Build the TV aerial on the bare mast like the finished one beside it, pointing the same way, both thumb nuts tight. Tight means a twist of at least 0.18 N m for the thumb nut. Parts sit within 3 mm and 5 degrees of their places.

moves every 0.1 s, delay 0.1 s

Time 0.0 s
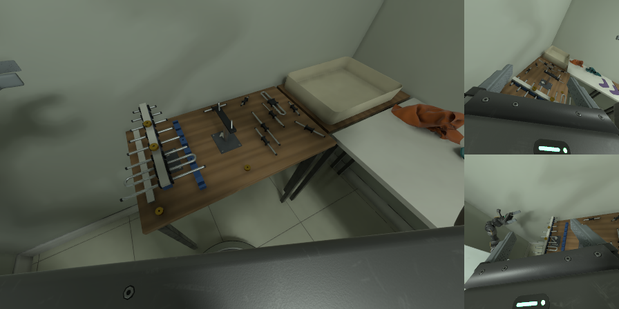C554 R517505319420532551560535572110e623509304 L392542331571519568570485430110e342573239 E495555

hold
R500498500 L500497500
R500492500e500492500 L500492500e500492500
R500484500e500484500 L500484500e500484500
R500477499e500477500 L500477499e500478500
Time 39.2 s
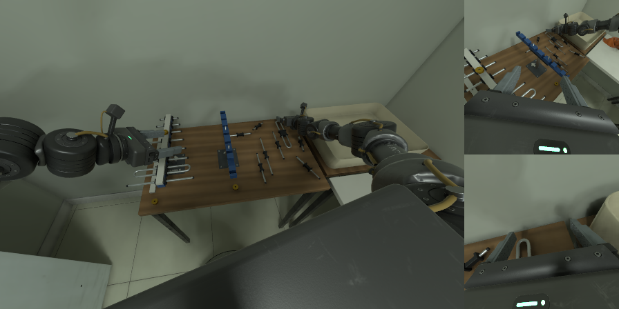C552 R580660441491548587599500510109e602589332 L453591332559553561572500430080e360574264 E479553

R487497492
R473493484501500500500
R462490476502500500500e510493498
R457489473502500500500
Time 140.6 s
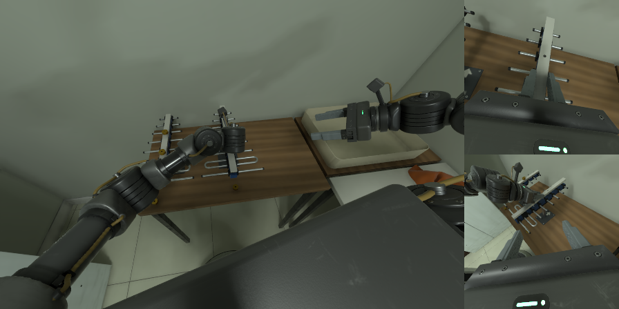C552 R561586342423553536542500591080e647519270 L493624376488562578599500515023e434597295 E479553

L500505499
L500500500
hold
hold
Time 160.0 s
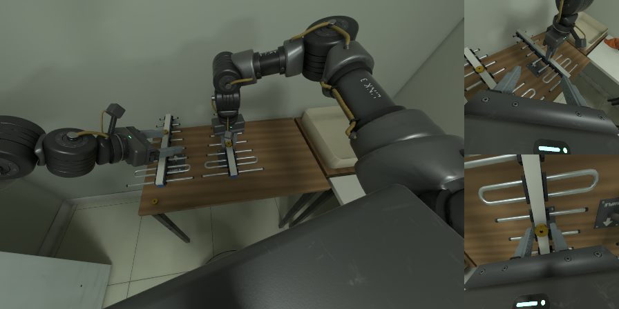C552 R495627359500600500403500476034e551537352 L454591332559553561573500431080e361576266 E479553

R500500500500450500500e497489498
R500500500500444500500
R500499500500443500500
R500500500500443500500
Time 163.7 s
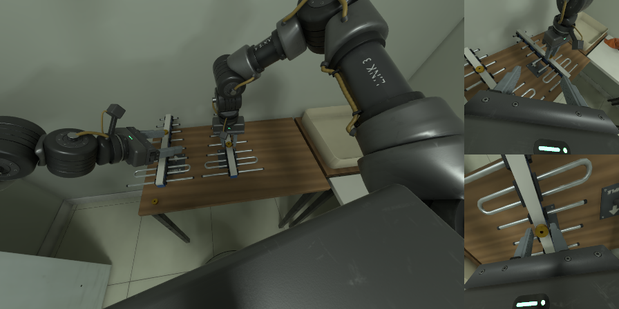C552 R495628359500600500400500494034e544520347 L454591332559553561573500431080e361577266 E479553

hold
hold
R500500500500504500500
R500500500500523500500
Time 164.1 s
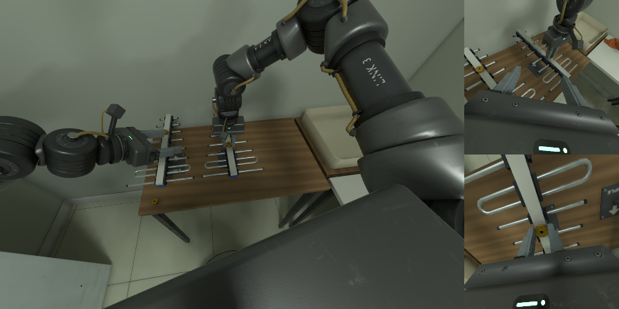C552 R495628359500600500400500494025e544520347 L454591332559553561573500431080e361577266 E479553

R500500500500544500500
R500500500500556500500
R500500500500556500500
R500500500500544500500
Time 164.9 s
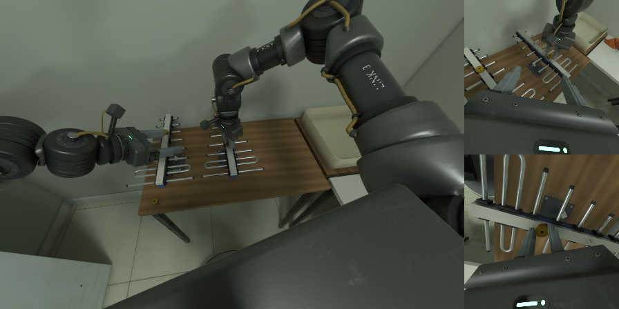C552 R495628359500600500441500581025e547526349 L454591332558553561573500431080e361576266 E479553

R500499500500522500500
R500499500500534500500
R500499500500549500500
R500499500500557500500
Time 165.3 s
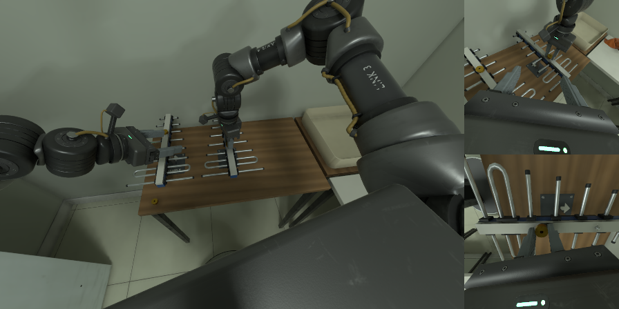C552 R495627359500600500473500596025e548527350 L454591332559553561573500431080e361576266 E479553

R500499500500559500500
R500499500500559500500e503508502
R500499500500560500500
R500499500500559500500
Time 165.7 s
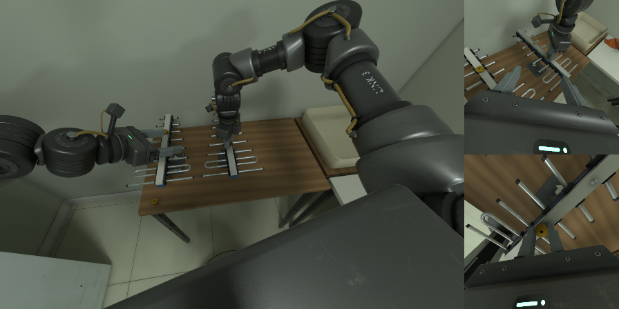C552 R495627359500600500551500586025e550532351 L454591332559553561573500431080e361576266 E479553

R500499500500559500500e504509502
R500499500500559500500e501499500
R500499500501560500500
R500499500501559500500e501499500
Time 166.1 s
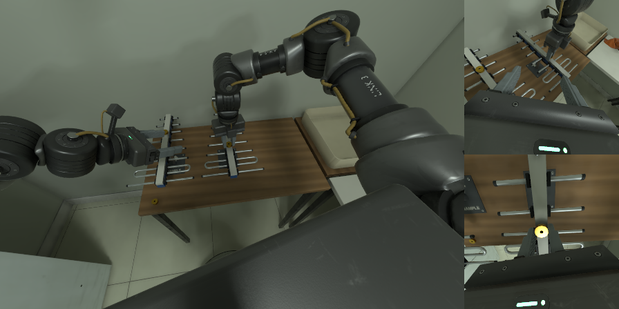C552 R495628359500600499598500520025e551535351 L454591332559553561573500431080e361577266 E479553

R500499500500559500500e501499500
R500499500500559500500
R500499500500559500500e498496499
R500499500500559500500
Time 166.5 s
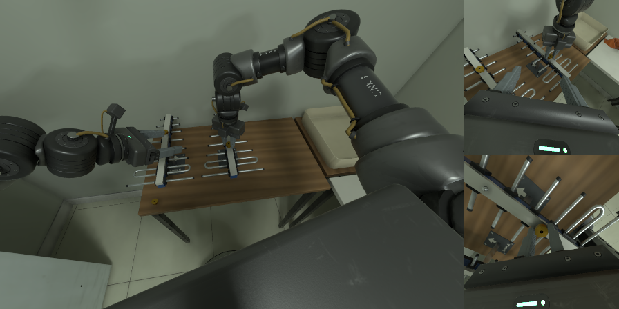C552 R495628359500600500581500442025e551536351 L454591332559553561573500431080e361576266 E479553

R500499500500559500500e501499500
R501499500500560500500e501499500
R501499500500560500500
R500499500500559500500e500499500
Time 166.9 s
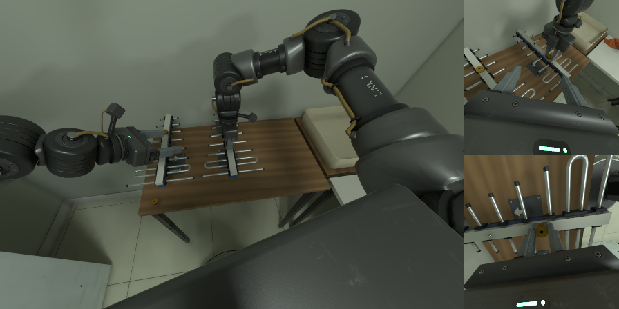C552 R495628359500600500512500401025e551535351 L454591332559553561573500431080e362576266 E479553

R500499500500559500500e498496499
R500499500500560500500
R500499500500559500500
R500499500500553500500e502507501
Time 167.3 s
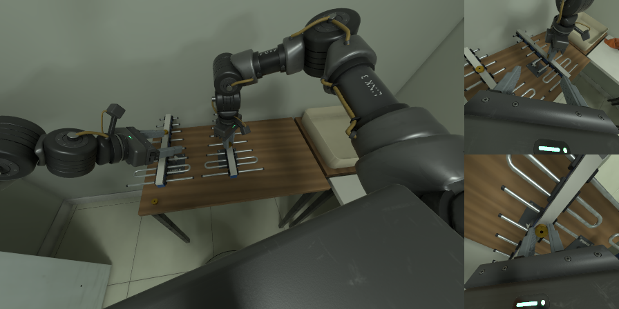C552 R495628359500600500435500424025e551535351 L454591332558553561573500431080e361576266 E479553

R500499500500543500500
R500499500500526500500
R500499500500510500500
hold
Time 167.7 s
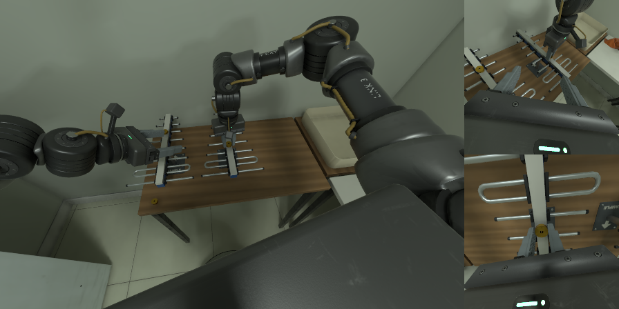C552 R495627359500600500403500475025e552538352 L454590332558553561573500431080e361576266 E479553

hold
R500499500500500500510
R500499500500500500509
hold
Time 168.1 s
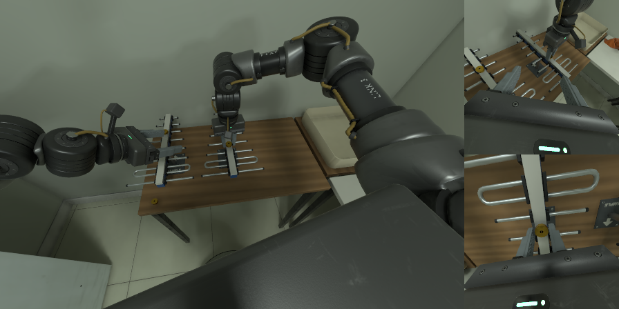C552 R495627359500600500403500476035e552538352 L454590332559553561573500431080e361576266 E479553

hold
R501500499500496500500
R501500499500478500500
R500500500500458500500
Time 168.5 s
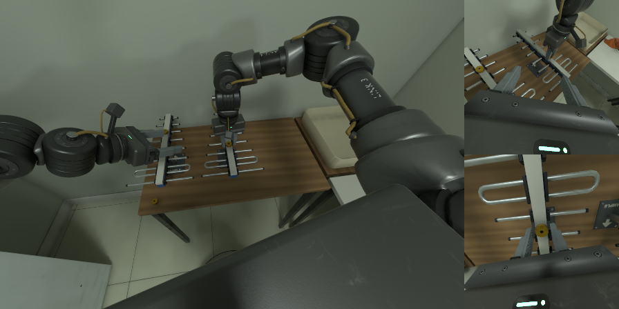C552 R495627359500600500404500471034e552538352 L454590332559553561573500431080e361576266 E479553

R500500500500446500500e495488498
R500500500500443500500
R500499500500443500500
R500500499500444500500
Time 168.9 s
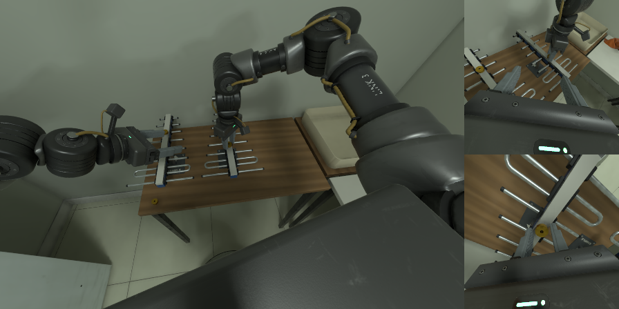C552 R495628359500600500449500414034e551534351 L454591332559553561573500431080e361576266 E479553

R500499500500444500500
R501500500500443500500e496487497
R500500500500443500500
R500499500500443500500
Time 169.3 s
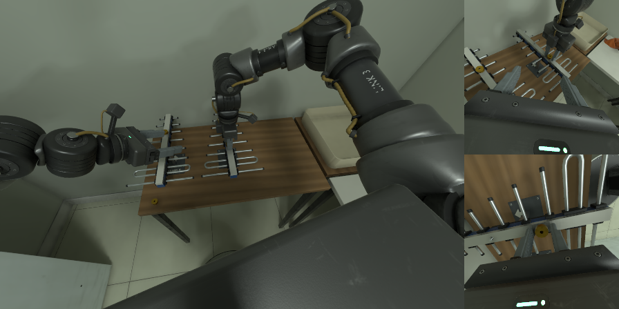C552 R495627359500600500525500403034e549530350 L454591332558553561573500431080e361576266 E479553

R500499500500443500500
R500499500500443500500e496489497
R500500500500444500500
R500500500500444500500e499497499
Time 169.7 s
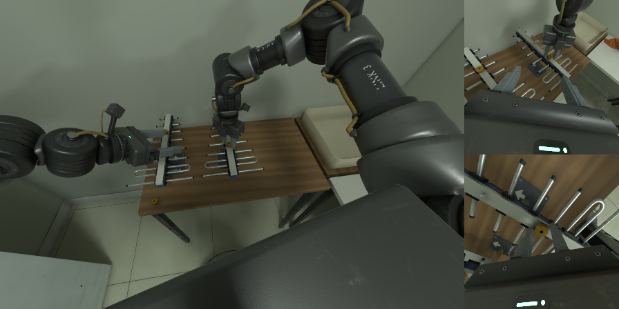C552 R495627359500600500587500450034e547526349 L454591332559553561573500431080e361576266 E479553

R500500500500444500500
R500500500500443500500e500500500
R500500500500443500500
R500500500500443500500e500499500
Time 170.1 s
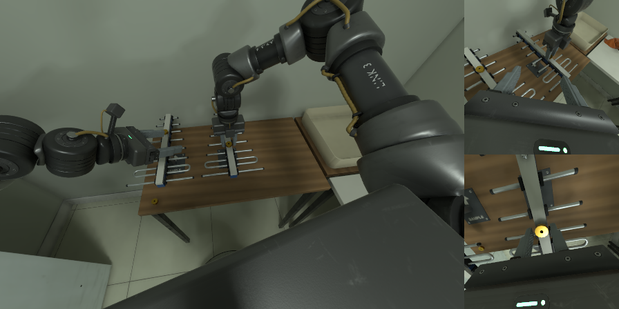C552 R495627359500600500596500527034e547525349 L454591332559553561573500431080e361576266 E479553

R500500500500443500500e502502501
R500500500500443500500
R500500500500443500500e501500500
R500499500500443500500
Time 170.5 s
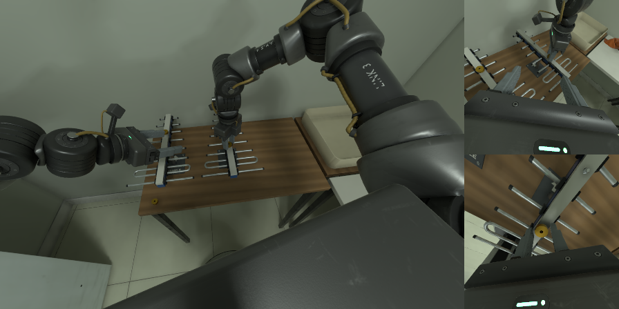C552 R495628359500600500548500587034e546525349 L454591332559553561573500431080e361576266 E479553

R500500499499443500500e502502501
R500500500499443500500
R500500500500443500500e501500500
R500500500500443500500e502503501
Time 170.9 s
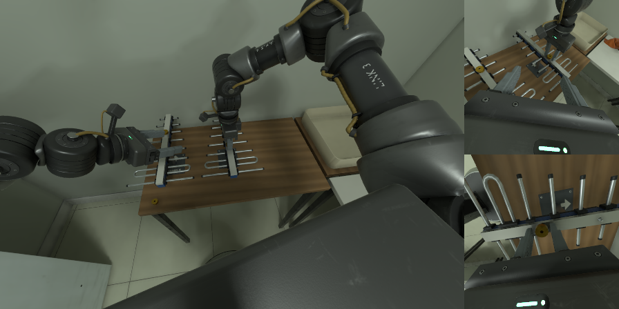C552 R495628359500600500471500596034e546525349 L454591332559553561573500431080e361576266 E479553

R500500499500443500500
R500500500500443500500
R500499500500443500500
R500499500500445500500
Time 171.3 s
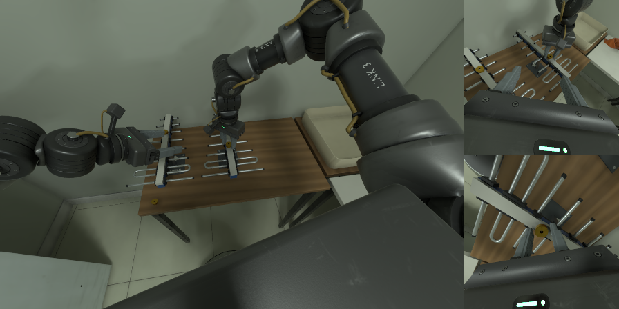C552 R495628359500600500411500546034e546524349 L454591332558553561573500431080e361576266 E479553

R500500500500458500500
R501501500500474500500
R501500500500487500500
hold
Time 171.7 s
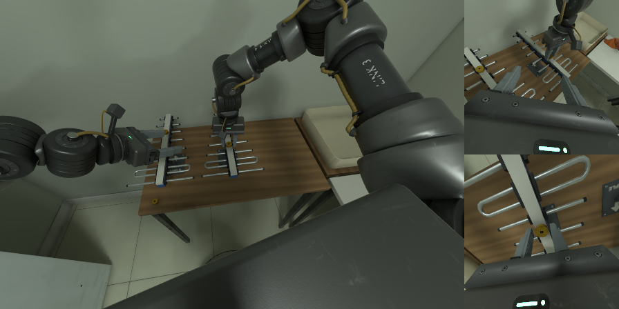C552 R495628359500600500400500496034e545521348 L454591332559553561573500431080e362576266 E479553

hold
hold
R500500500500501500485
hold
hold
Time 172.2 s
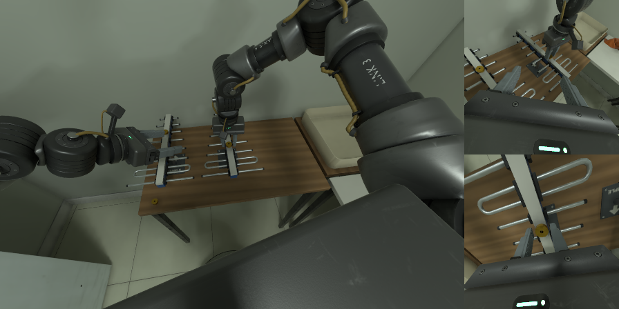C552 R495628359500600500400500494034e544521347 L454591332559553561573500431080e361576266 E479553

hold
hold
hold
R500500500500512500500
R500500500500534500500
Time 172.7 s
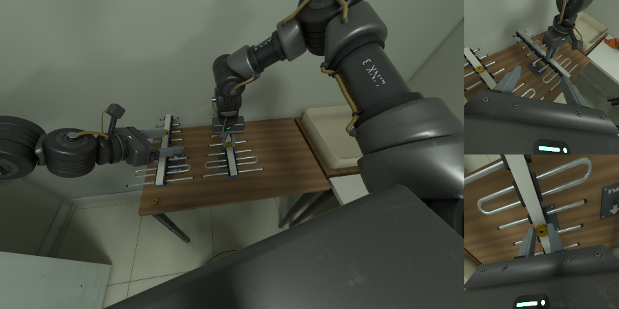C552 R495628359500600500400500496025e544521347 L454591332559553561573500431080e361576266 E479553

R500500500500552500500e505507503
R500500500500558500500
R500500500500559500500
R500500500500559500500
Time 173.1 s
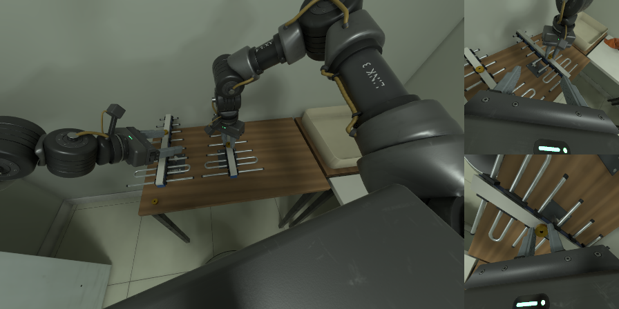C552 R495628359500600500421500561025e546524349 L454591332559553561573500431080e361577266 E479553

R500500500500560500500
R500500500500560500500
R500500500500551500500
R500500500500536500500e503504501
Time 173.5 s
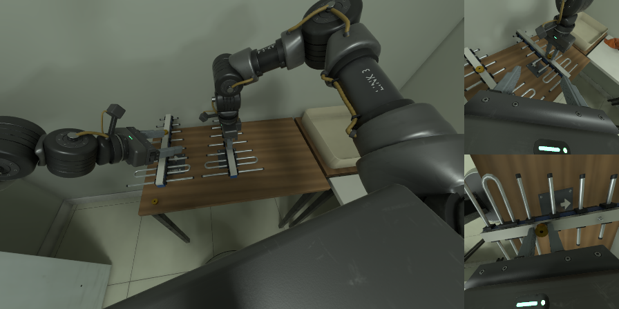C552 R495628359500600500491500600025e549529350 L454591332559553561573500431080e361577266 E479553

R500500500500525500500
R500500500500520500500
R500500500500519500500
R500500500500519500500
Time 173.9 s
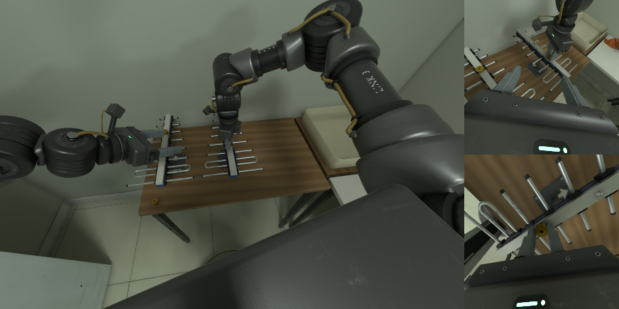C552 R495628359500600500527500596024e549531351 L454591332559553561573500431080e361576266 E479553

R500500500500528500500
R500500500500543500500
R500500500500554500500
R500500500500558500500e502506501
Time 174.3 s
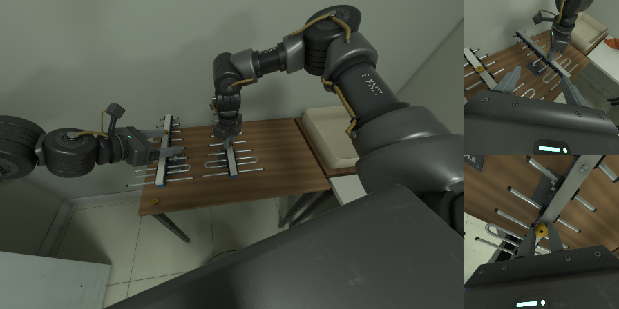C552 R495628359500600500568500573024e550533351 L454591332559553561573500431080e361576266 E479553

R500500500501559500500e501499500
R500500500501559500500
R500499500500559500500e498496499
R500499500500560500500
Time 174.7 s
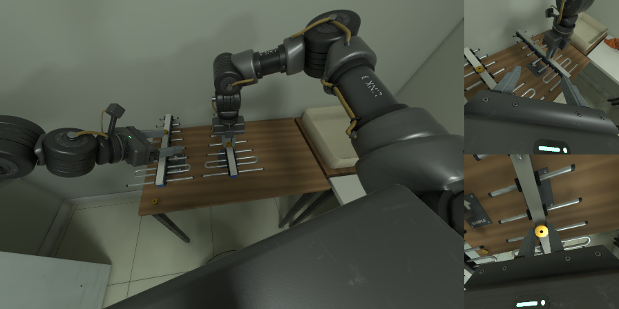C552 R495628359500600500600500500024e551535351 L454591332559553561573500431080e361576266 E479553

R500499500500559500500e500500500
R500500499500559500500e500498500
R500500500500559500500
R500500500500560500500e500500500
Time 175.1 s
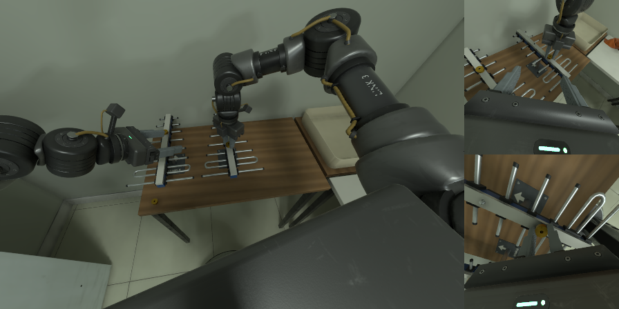C552 R495628359500600500567500426023e551535351 L454591332559553561573500431080e361576266 E479553

R500499500500560500500e498496499
R500499500500559500500
R500499500500559500500e500499500
R500499500500560500500e500499500
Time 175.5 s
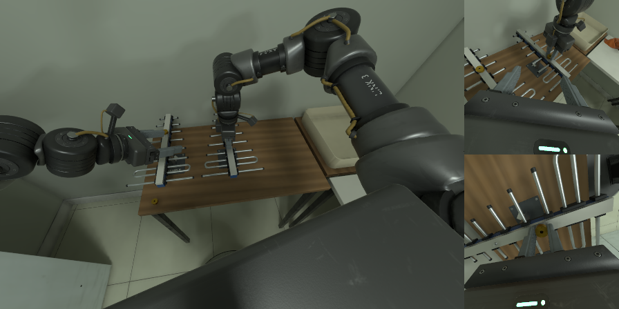C552 R495628359500600500491500400023e551534351 L454591332559553561573500431080e361576266 E479553

R500499500500559500500
R500499500500559500500e502506501
R500499500500556500500e501499500
R500499500500549500500
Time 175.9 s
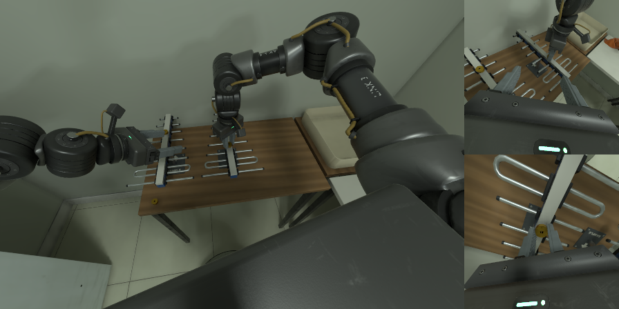C552 R495628359500600500420500440023e551536351 L454591332559553561573500431080e361576266 E479553

R500499500500535500500e501500500
R500499500500517500500
R500499500500505500500
hold
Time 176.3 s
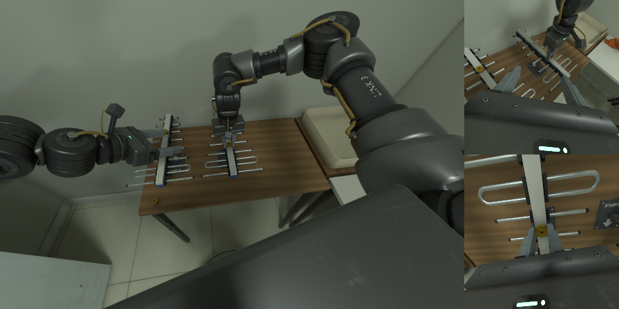C552 R495628359500600500403500476023e551536351 L454591332558553561573500431080e361576266 E479553

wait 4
R501498500
hold
hold
R501498500500500500511
hold
hold
hold
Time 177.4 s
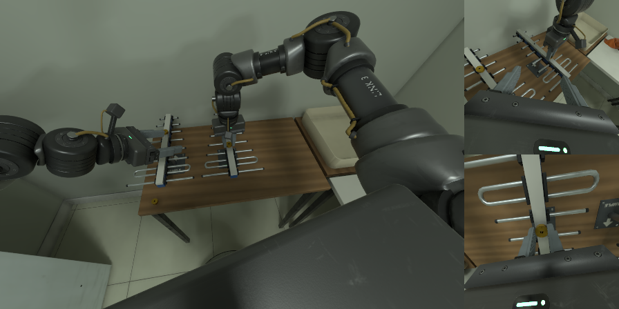C552 R495628359500600500403500476023e551536351 L454591332559553561573500431080e362576266 E479553

hold
hold
R500501500500488500500
R500501500500467500500
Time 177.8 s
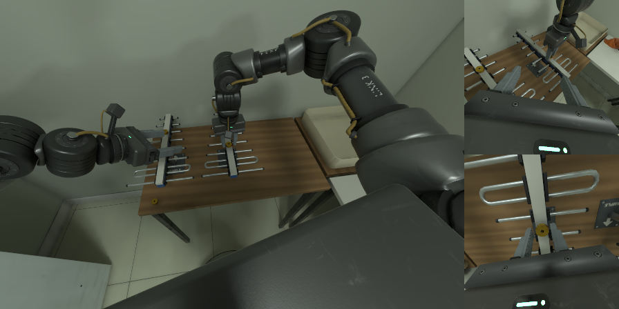C552 R496627359500600500403500475034e551535351 L454591332559553561573500431080e361576266 E479553

R500500500500451500500e496489498
R500499499500444500500
R500499499500443500500
R500500499500443500500
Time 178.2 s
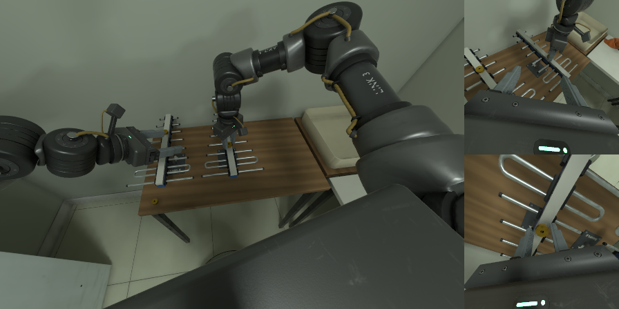C552 R496627359500600500440500420034e550532351 L454591332559553561573500431080e361576266 E479553

R499500500500443500500e495488497
R500500500500443500500
R500499500500443500500
R500499500500444500500
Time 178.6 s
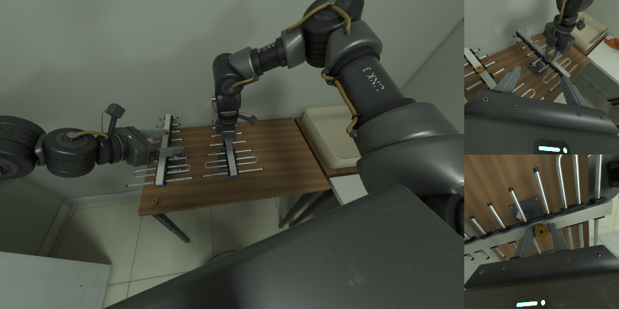C552 R496627359500600500515500401034e548528350 L454591332558553561573500431080e361576266 E479553

R500500500500443500500e494488496
R500500500500443500500e497494498
R500499500500444500500
R500500500500444500500e500499500
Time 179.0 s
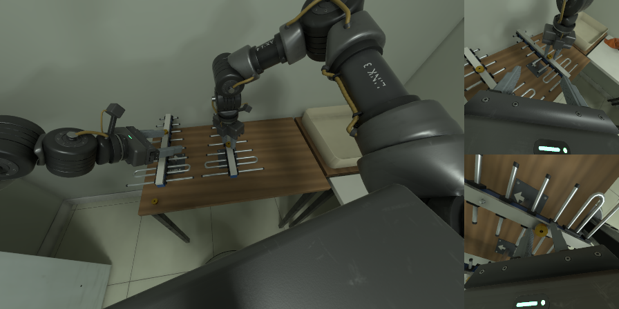C552 R495627359500600500581500442034e547524349 L454591332559553561573500431080e362576266 E479553

R501500500500444500500e501502501
R501500500500443500500
R500500500500443500500e502503501
R500500500500443500500
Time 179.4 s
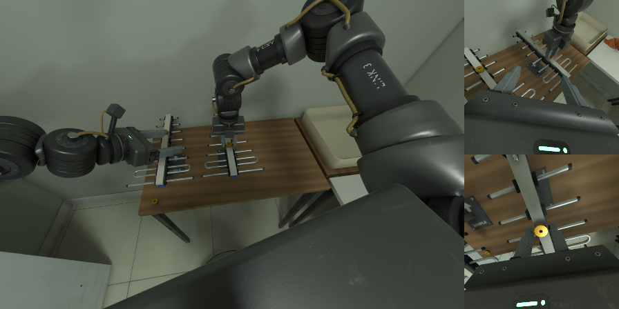C552 R496627359500600500599500517034e547525349 L454591332559553561573500431080e361577266 E479553

R500500500500443500500e500501500
R500499500500443500500
R500500499500444500500e499497499
R500500500500443500500e502502501
